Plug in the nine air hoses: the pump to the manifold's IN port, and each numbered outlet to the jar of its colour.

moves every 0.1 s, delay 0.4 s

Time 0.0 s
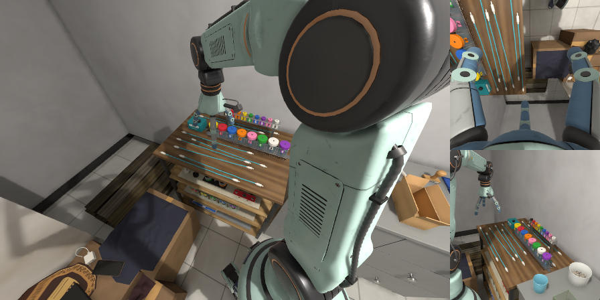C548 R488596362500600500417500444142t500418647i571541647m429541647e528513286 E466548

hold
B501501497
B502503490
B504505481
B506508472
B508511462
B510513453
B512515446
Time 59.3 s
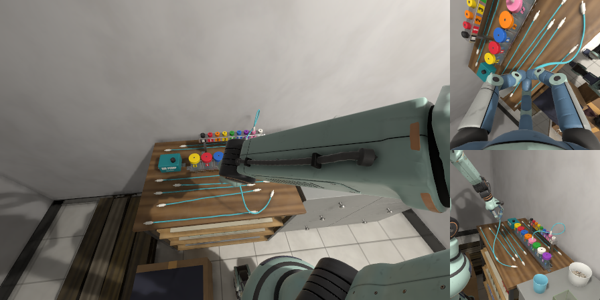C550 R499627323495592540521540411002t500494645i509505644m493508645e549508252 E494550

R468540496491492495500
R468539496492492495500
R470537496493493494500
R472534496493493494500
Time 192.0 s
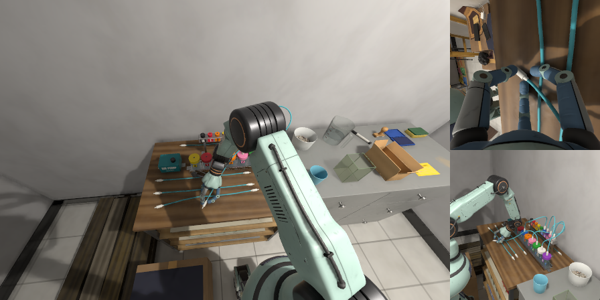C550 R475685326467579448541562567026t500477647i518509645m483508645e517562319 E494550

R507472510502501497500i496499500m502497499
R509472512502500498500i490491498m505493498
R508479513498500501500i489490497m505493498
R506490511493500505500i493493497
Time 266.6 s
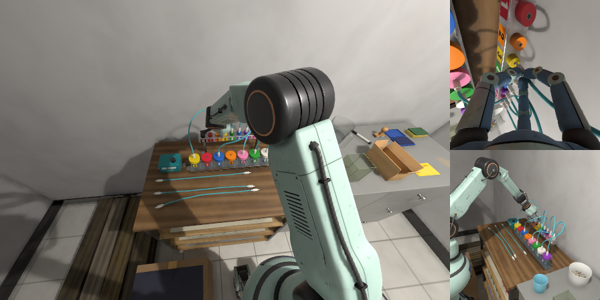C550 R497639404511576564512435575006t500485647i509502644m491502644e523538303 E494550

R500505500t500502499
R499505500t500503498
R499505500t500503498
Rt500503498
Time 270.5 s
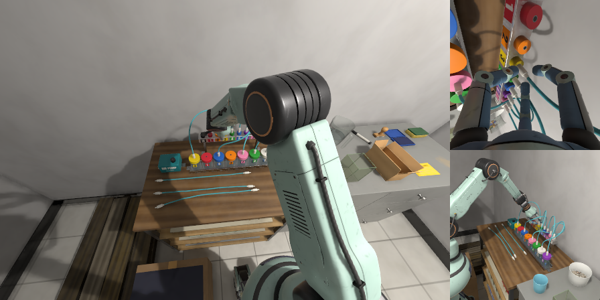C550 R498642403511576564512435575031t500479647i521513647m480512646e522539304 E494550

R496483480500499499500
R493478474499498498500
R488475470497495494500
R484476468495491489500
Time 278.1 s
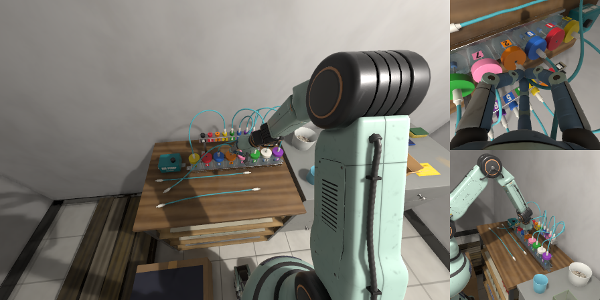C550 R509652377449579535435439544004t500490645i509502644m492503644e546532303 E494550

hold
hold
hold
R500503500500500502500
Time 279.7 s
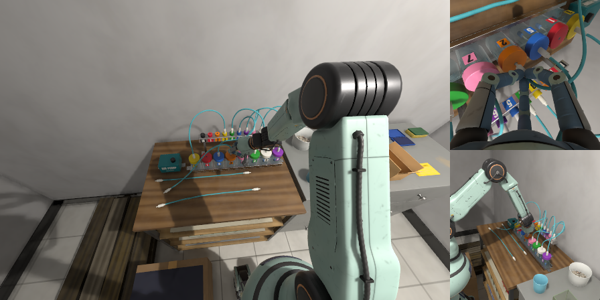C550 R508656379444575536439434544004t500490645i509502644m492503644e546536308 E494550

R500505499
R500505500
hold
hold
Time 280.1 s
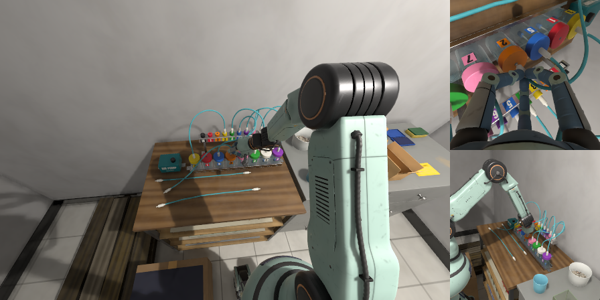C550 R508656379444575536439434544004t500490644i510503644m492504644e546537309 E494550

hold
hold
hold
R500507500
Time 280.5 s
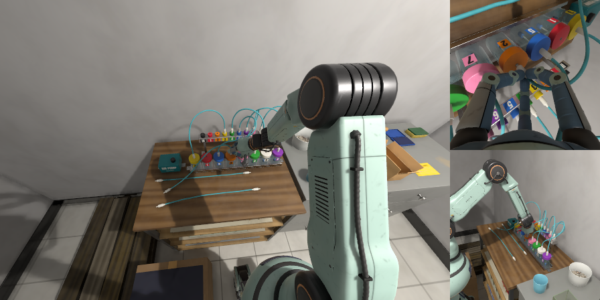C550 R508657379444575536439434544004t500491644i510504644m492504644e546537309 E494550

R501510500
R501511500
R501512499t500490505
R501513499t500485507
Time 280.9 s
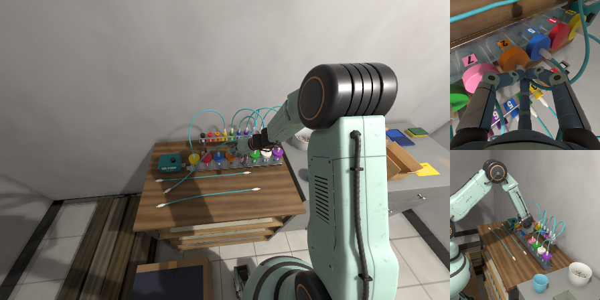C550 R508658379444575536439434543004t500492644i510504644m492505644e546537309 E494550

R501514500t500488506
R501514500t500500501
Rt500504498
R501510499t500507496
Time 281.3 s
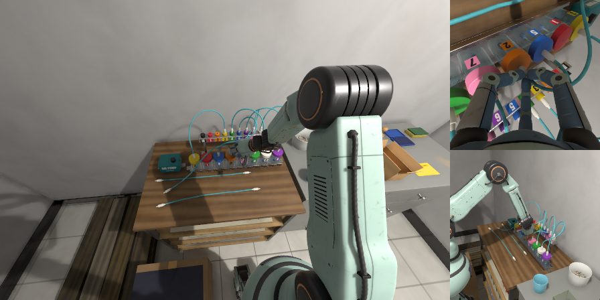C550 R509659379444574536440433543012t500482649i510507644m492508644e547538311 E494550

R501510499t500502498
hold
R501509499t500498501
hold
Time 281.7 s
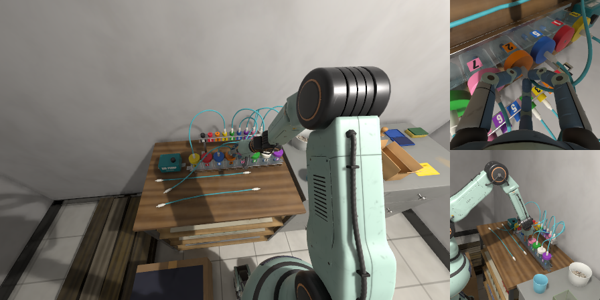C550 R509660379443574536440433543010t500487647i510509644m492510644e547539311 E494550

R501508500
R500504501
R498500501
R497497502
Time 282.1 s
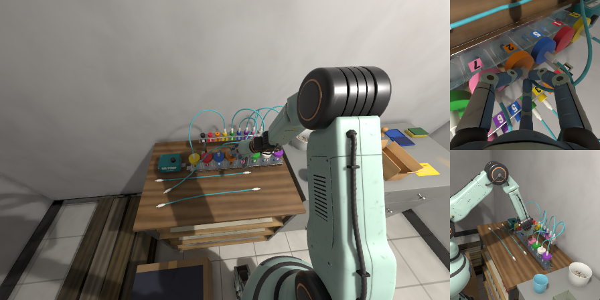C550 R510660379443574536440433543012t500486646i510510644m492510644e547539311 E494550

R498496501
R500497500i486496492m513496493
Ri486498493
R501499500
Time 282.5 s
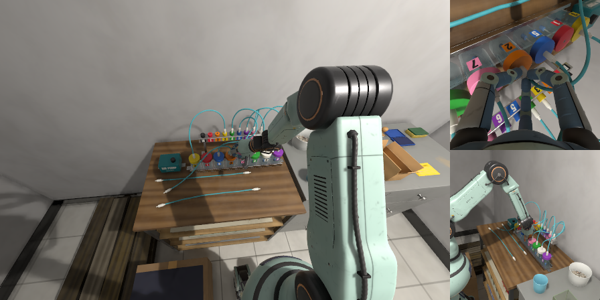C550 R509659379444575536439434544007t500486647i510505644m492505644e547538310 E494550

hold
Rt500493500i507507503m493506503
Ri511510504m487510504
Rt500494500i512511504m486510504
Ri507505501m493504501
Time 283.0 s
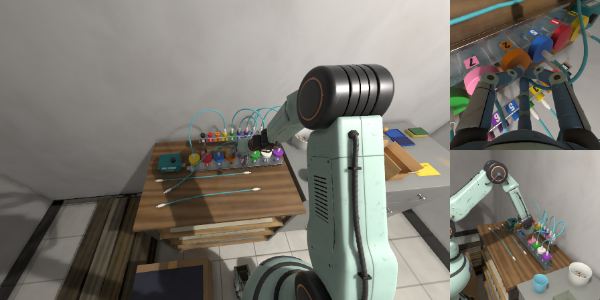C550 R509658379444575536439434544007t500486647i510503644m491503644e546538309 E494550

Ri501500500m499500500
Ri498498499m502498499
R501500499
R505496496
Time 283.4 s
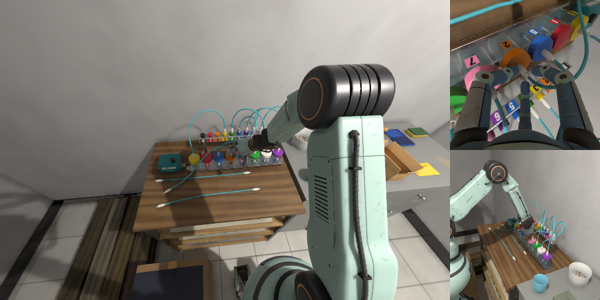C550 R509658379444575536439434544030t500479647i520512647m480512647e547538309 E494550

R510490493
R516484489499501500500
R519479484497502501500
R513479481493506502500
R503482479488511503500
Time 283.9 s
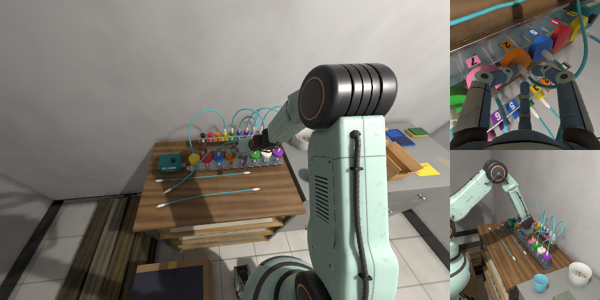C550 R510657378444575536439434544028t500479647i519511646m481511646e548536307 E494550

R487489477483515505500
R473497477480518506500
R464503479478519506500
R460507481477519506500
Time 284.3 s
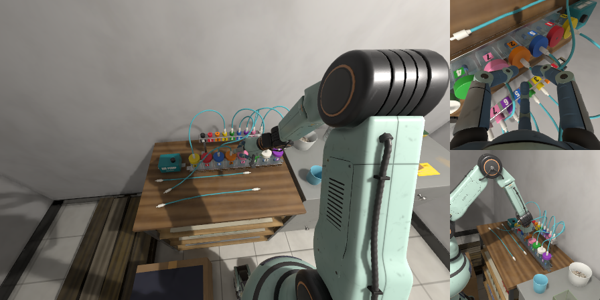C550 R516647369446577533446437556027t500479647i519511646m481511646e550527298 E494550

R459509483477519506500
R458509484478519506500
R457509484478519505500
R456509484477520505500
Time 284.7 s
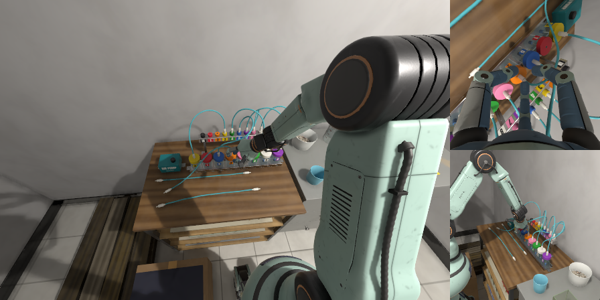C550 R504647361447581525468454582027t500479647i519511646m481511646e543525295 E494550

R455510484476521505500
R455511485475522504500
R454512487474522504500
R454512489474521504500
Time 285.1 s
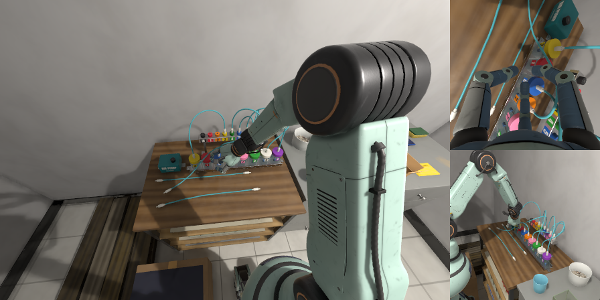C550 R483652352446583511502488599027t500479647i519511646m481511646e534529297 E494550

R455512492473519502500
R459512496473517501500
R461512501472515500500
R464514505472512499500
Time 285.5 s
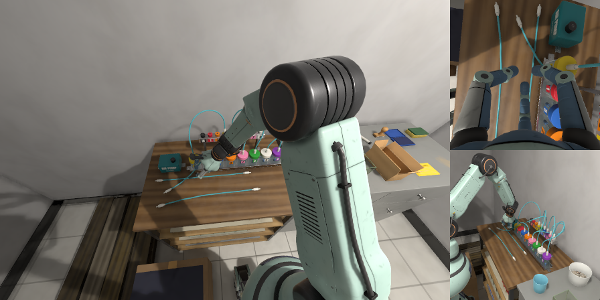C550 R462657345443582497533527590027t500479647i519511646m481511646e523536302 E494550

R468519507473509498500
R473522507476508498500
R481522503483506498500
R487520500489503499500
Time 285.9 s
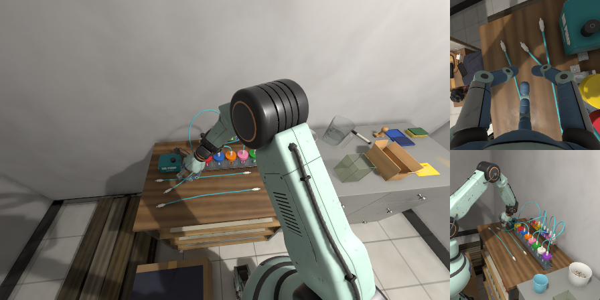C550 R444663344441577476551559563027t500479647i519511646m481511646e513550310 E494550

R493512500495502500500
hold
hold
hold
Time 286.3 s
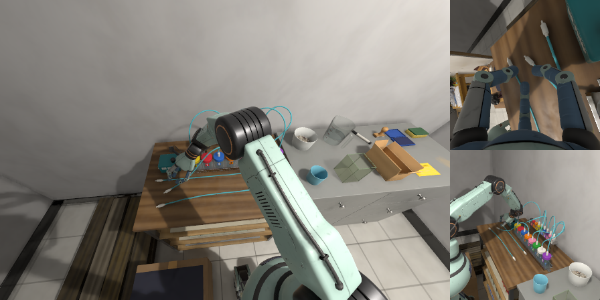C550 R435672345441570460558571540027t500479647i519511646m481511646e507569317 E494550

R495506497500499501500
R490514493t500508497i490494496m510495496
R488520491t500502500i498499500m502499500
R488522491500499501500t500510496i487493494m513493494
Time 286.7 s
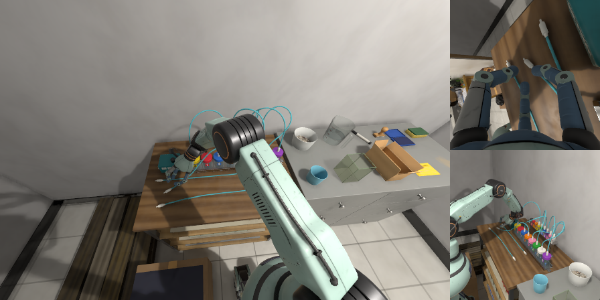C550 R435673345441570460558572538027t500479647i519511646m481511646e507570317 E494550

R491520494t500499501i501501501m499501501
R494517496t500497501i504502502m496502502
R497511498
R499507499t500497501
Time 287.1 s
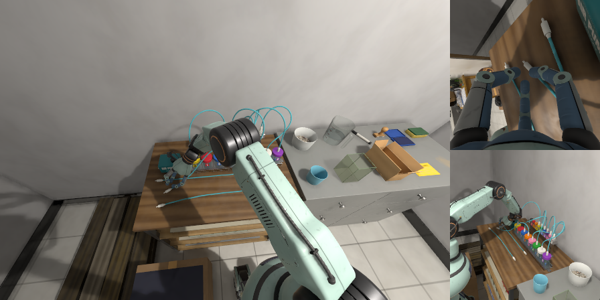C550 R430681342440569459557572539015t500484645i513507645m487507644e503576317 E494550

hold
R500503499i502502501
Ri502503501m498503501
Ri502504502m498504502
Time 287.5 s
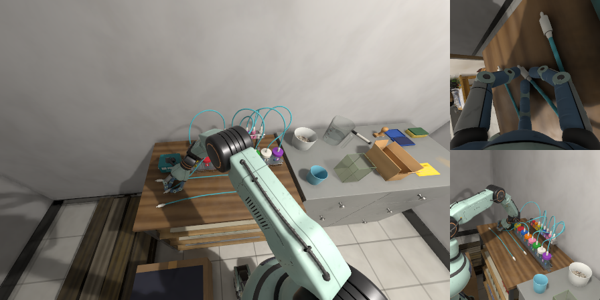C550 R428686341440569459556573539020t500481646i515508646m485508646e502580318 E494550

Rt500504500i490496500m510496500
Ri480490490m520490490
Ri482491490m518491490
Ri486494491m514494491
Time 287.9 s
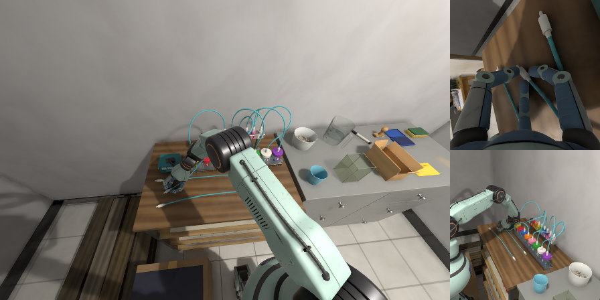C550 R428686341440569459556573539020t500481646i515507645m485507645e502580318 E494550

Ri487499494m513499494
hold
Rt500501500
hold
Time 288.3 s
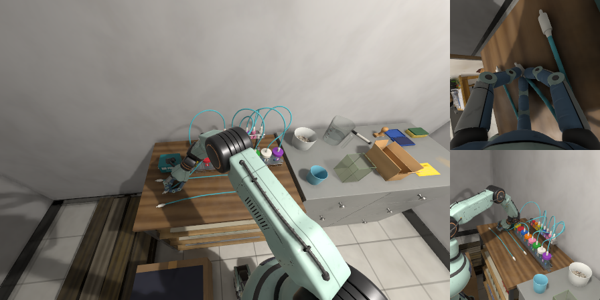C550 R428686341440569459556573539007t500484647i509500644m491500643e502581318 E494550

hold
hold
R501493501501500499500
R502485502502499498500
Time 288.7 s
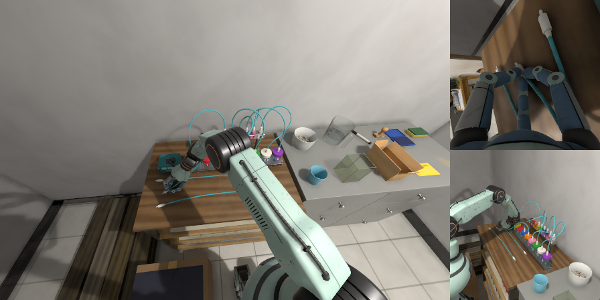C550 R428686341440569459556573539007t500485647i509501644m491501644e502581318 E494550

R504476503505498496500
R505468505508496494500
R506460506514494489500
R507456507519492484500
R507452509523490482500
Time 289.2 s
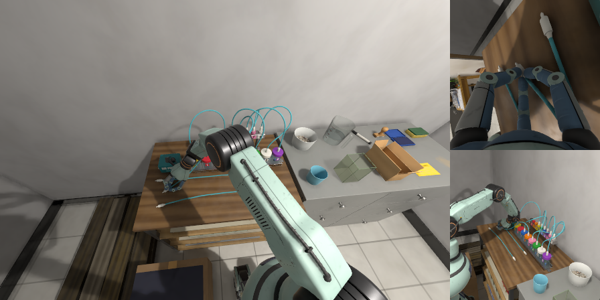C550 R429680341443572461558569543007t500485647i509501644m491501644e502574316 E494550

R507452510524489481500
R507452513525489480500
R507453517525489480500
R506454524525490481500
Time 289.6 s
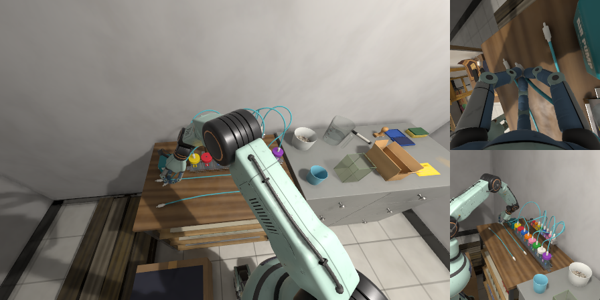C550 R433662345463590477563542565007t500485647i509501644m491501644e502555306 E494550

R506456531524490481500
R506460537522491482500
R507464541521492484500
R508467544519493485500
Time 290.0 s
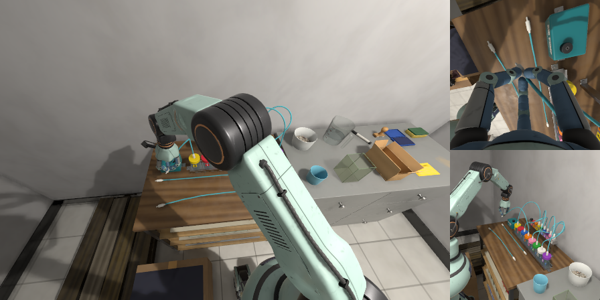C550 R436644352488599505558503582007t500485647i509501644m491501644e501543295 E494550

R510471546518494486500
R515478547515497488500
R520484547512500490500
R527492546508504493500
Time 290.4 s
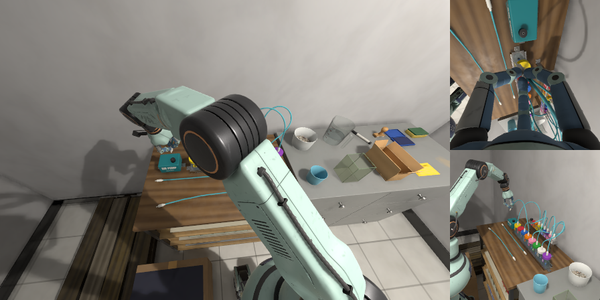C550 R440626370509593537543463583007t500485647i509501644m491501644e497545293 E494550

R532500543505508496500
R536507535502510498500
R537512526501512499500
R536516515501514500500
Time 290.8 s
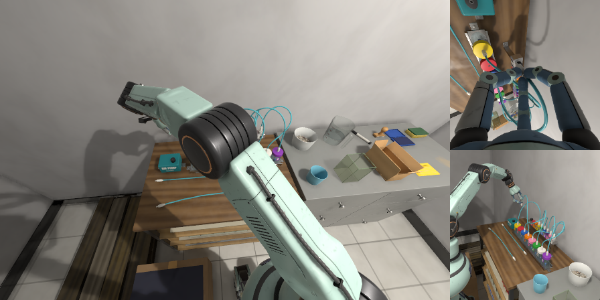C550 R449617393524580554533441573007t500485647i509501644m491501644e496553299 E494550

R533519505501514500500
R532521499500513500500
R531521497500513500500
R529521497500512500500
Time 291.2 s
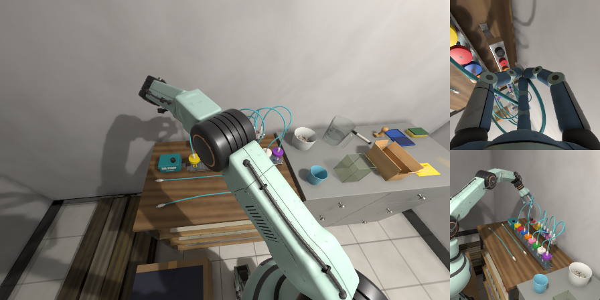C550 R463620404533579551543439566007t500485647i509501644m491501644e499560307 E494550

R524520497500510500500
R516516497500506500500
R510512498
R505506499500501500500
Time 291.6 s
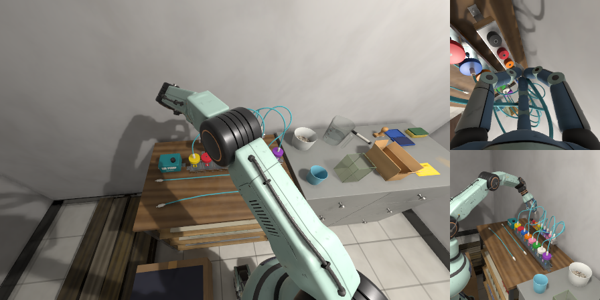C550 R478630404543579544556439556007t500485647i509501644m491501644e503560310 E494550

hold
hold
hold
R501502501
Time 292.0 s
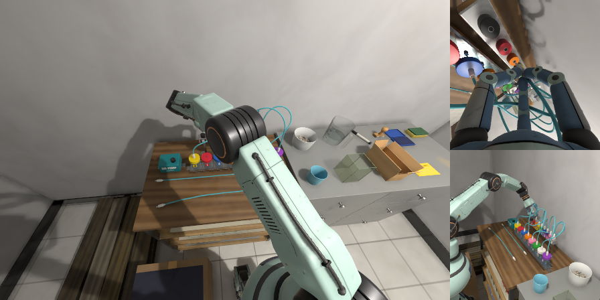C550 R485636403546579541560439552007t500485647i509501644m491501644e505560311 E494550

R502504501
R503504501
R503504500
R502503500
R502503501
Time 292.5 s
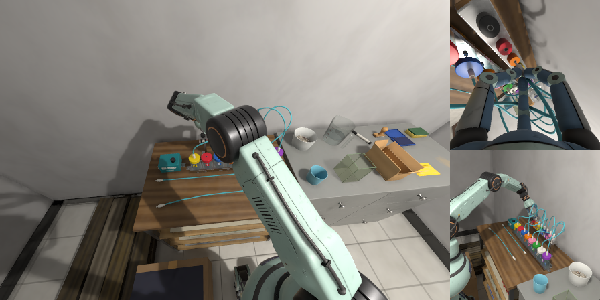C550 R485637403546579541560439551007t500485647i509501644m491501644e505560311 E494550

R502503501
R502502500
R502502500
R502502500
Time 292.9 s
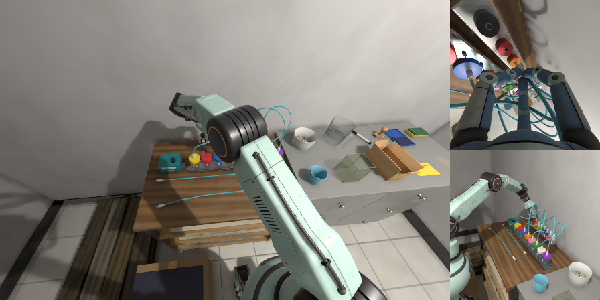C550 R486638404546579541560439551007t500485647i509501644m491501644e505560311 E494550

R501503500
R500503500
R500504500
R500504500
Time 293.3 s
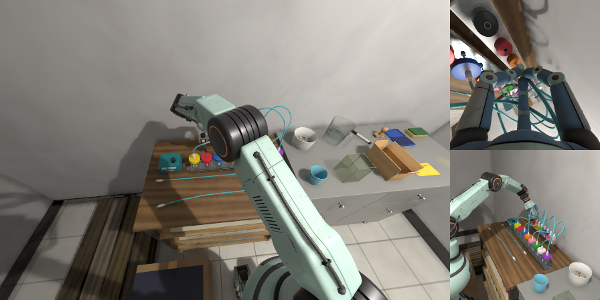C550 R487639404546579541560439551007t500485647i509501644m491501644e505560311 E494550

R500504500
R500504500500500500500
hold
hold
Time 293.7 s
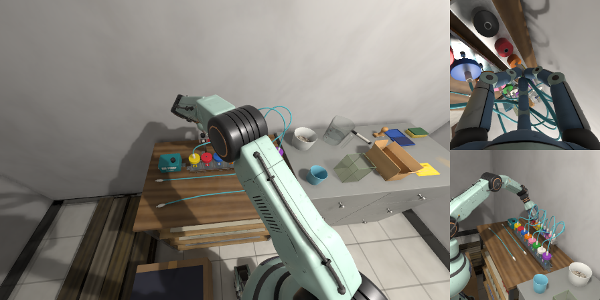C550 R487640404546579541560439551007t500485647i509502644m491502644e505560312 E494550

R499506500
R499510500
R499512499
R499513499i487496493m513496493
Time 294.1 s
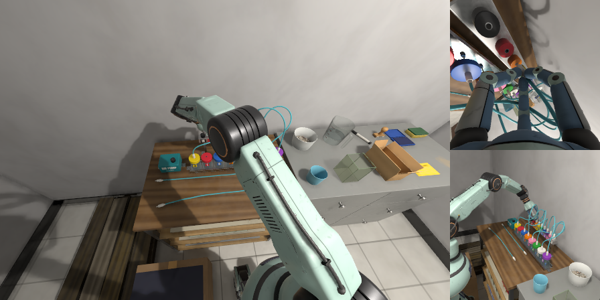C550 R487640404546579541560438551007t500485647i509502644m491502644e505560312 E494550

R499515500i487494493m513494493
R499515500
R499512501
R499512500
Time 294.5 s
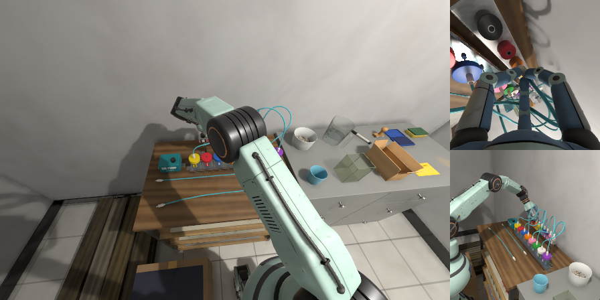C550 R486642403546579541560438551008t500485647i509505645m491505644e504561312 E494550

R499512500
R499511500
R499511500
R499511499
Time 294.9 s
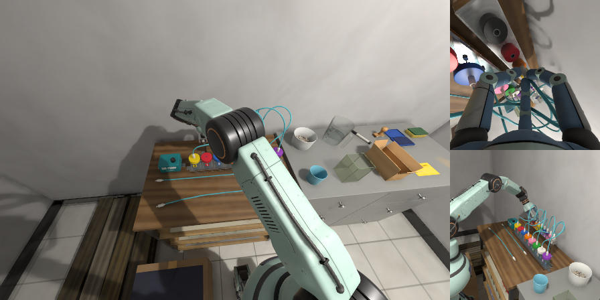C550 R485643403546578542560438550010t500485647i509507645m491507645e504562312 E494550

hold
R499509500
R500505501
R502500502
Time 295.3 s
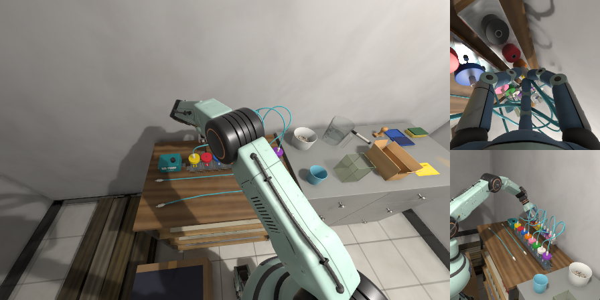C550 R485643403546578542560438550011t500485647i509508645m491508645e504562312 E494550

R502497503
R502496502m513493493
R500497501i487496494m513496494
Ri488499494m512499494
hold
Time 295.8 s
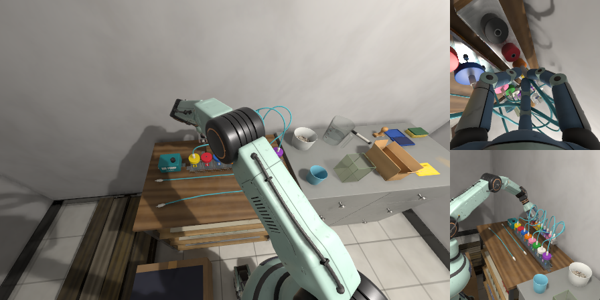C550 R486642403546579541560438551007t500485647i509504645m491504645e505561311 E494550

hold
Rt500494500i511510502m489511502
Ri513512502m487512502
Ri513513502m487513502
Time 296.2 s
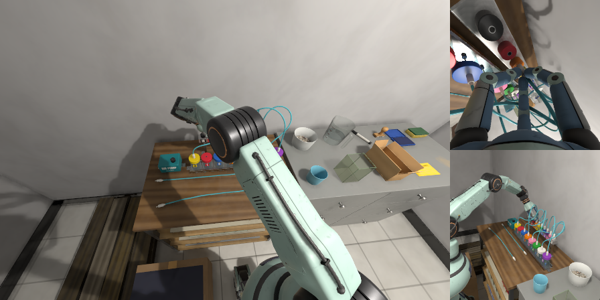C550 R486642403546579541560439551007t500485647i509502645m491502645e505561312 E494550

Ri505504501m495504501
Ri499499500m501499500
Ri497497500m503497500
R499498499
R497494496
